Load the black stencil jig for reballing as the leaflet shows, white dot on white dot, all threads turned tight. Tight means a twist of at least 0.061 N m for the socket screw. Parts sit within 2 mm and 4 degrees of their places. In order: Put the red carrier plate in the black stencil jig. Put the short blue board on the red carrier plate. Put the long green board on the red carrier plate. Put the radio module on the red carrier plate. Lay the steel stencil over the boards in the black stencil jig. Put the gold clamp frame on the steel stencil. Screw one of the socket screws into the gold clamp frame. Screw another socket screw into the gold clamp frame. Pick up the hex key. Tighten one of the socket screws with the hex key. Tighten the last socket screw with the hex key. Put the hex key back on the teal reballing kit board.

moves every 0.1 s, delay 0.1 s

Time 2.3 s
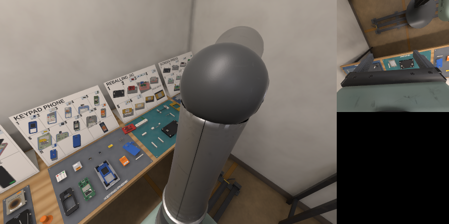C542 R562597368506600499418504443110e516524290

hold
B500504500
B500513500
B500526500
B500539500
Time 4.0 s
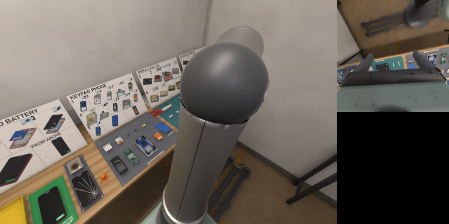C542 R562597368506600499418505443110e516524290

hold
hold
R491497509498508499480
R480494519495516498500
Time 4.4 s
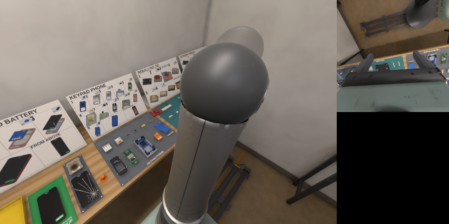C542 R560597369507600497415504447102e516524291

R469493530492524497500
R463493536491531497500
R460495539489534498500
R461497537488536499500
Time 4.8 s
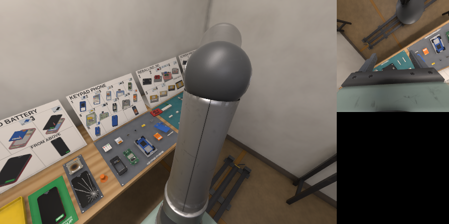C542 R544593384506598481401503488090e519529308

R464499535488537501500
R466500533488538503500
R467501532489539505500
R466501532490539507500
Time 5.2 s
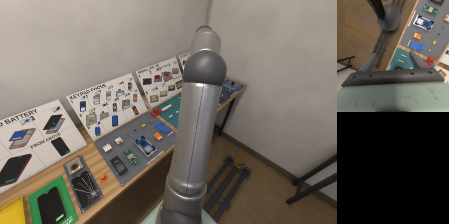C542 R529593399486593465410503544090e520540330

R467500531491538508500
R467500532491539510500
R467500532493539512500
R468500532495539512500
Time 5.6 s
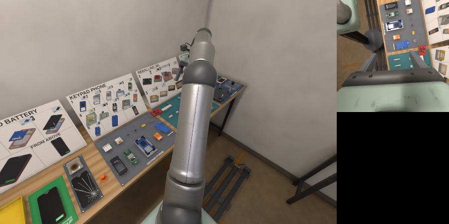C542 R513593413454584471450503586090e522550342

R468500531497539512500
R468500532499539513500
R468501532501539513500e497481478
R468503532503539513500
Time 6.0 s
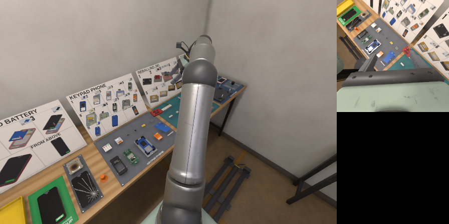C542 R498594427431572502505502600090e521545337

R469511531504537512500
R472521529505534510500
R479533523504526507500
R486542516503517504500
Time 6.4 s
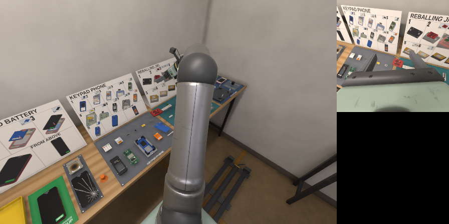C542 R486602439431560540551502586090e516540330

R490547513503512502500
R492548510503509501500
R492547509502508501500
R492548509502508501500
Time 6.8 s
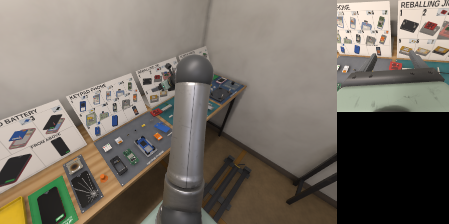C542 R481623444436557552563501578090e516544336

R491548509502508501500
R491547509502508502500
R491547509502507502500
R491547509502507501500
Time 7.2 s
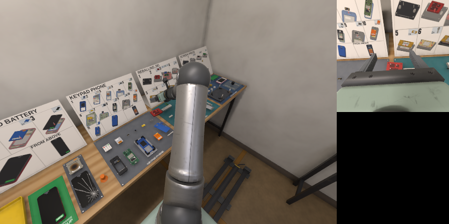C542 R477645448441553560571500570090e518553346

R491547509502508501500
R491546508502507501500
R492539507501506501500
R494530506501505501500
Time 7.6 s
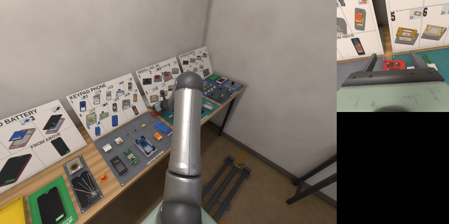C542 R473665452446551567578500562090e515565355

R496516504
R500505502501501500500
hold
hold
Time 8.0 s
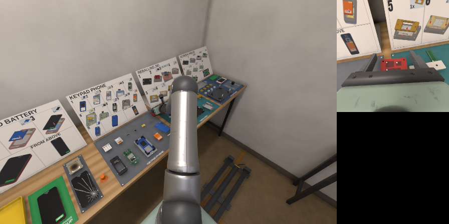C542 R472669453448550569580500560090e513568358

R500505499
R500511499
R500512499
R500509500
